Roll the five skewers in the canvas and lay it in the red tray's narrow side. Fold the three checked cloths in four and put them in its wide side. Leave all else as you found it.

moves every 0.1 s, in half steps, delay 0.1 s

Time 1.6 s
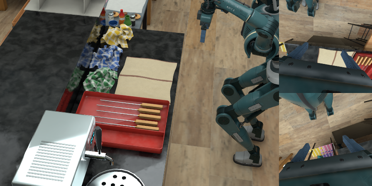C542 R616792757501600500472500404110e653751821 L577781671500600500471500404110e644756649

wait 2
B500503500
B500505501
B501508501
B501510502
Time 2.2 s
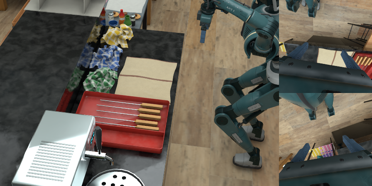C542 R615792755501600500472500404110e653751820 L577781669500600500471500404110e644756648

B501513502
B501515502
B501518502
B501520503
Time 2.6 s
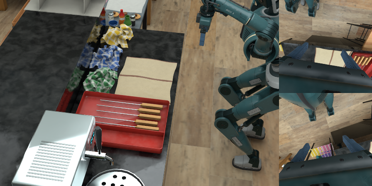C542 R613792749501600500473500404110e650751814 L575781663500600500472500404110e642756643

B502522503
B502524503
B502526503
B502528504
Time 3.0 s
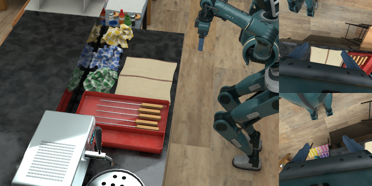C542 R610792739501600500473500404110e646751805 L573781653500600500473500404110e640756633

B502529505
B502531505
B502533504
B502535504
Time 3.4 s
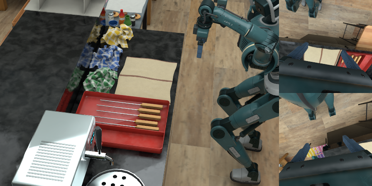C542 R605792725501600500475500403110e641751792 L569781638500600500474500403110e637756621

B502536505
B502536505
B503537505
B503538505
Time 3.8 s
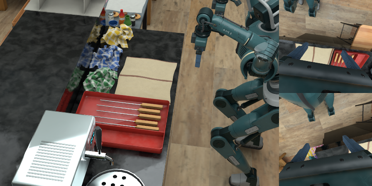C542 R600792709501600500476500403110e635751777 L566781622500600500476500403110e633756605

B503539506
B502539506
B502539506
B502539505
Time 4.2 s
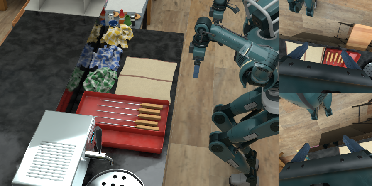C542 R595792691501600500478500402110e629751760 L562781603500600500477500403110e630756588

B503540505
B503540505
B503539506
B502538506
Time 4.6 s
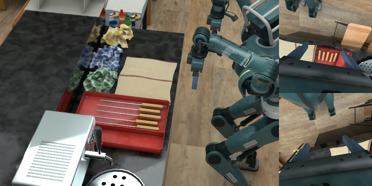C542 R590792673501600500479500402110e623751742 L558782585500600500479500402110e627756571

B502538505
B503537505
B503536505
B502534505
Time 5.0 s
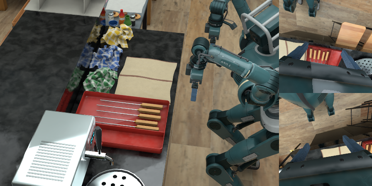C542 R585792656501600500481500402110e617751725 L555781567500600500481500402110e624756554

B502533504
B502531504
B502530504
B502528504
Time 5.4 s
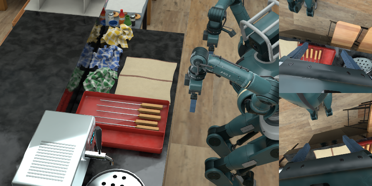C542 R582792641501600500482500402110e612751711 L553781552500600500482500402110e621756539

B502527504
B502524504
B501522503
B501520503
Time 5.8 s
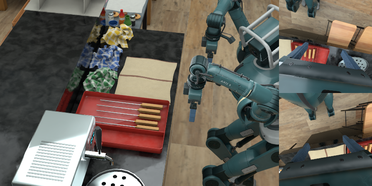C542 R579792629501600500484500401110e609751698 L551782539500600500483500401110e620756527

B501518502
B501516502
B501513502
B501510502
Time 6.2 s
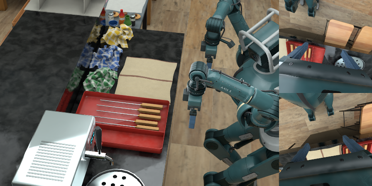C542 R577792621501600500484500401110e606751690 L550781531500600500484500401110e619756519

B501508501
B501506500
hold
hold
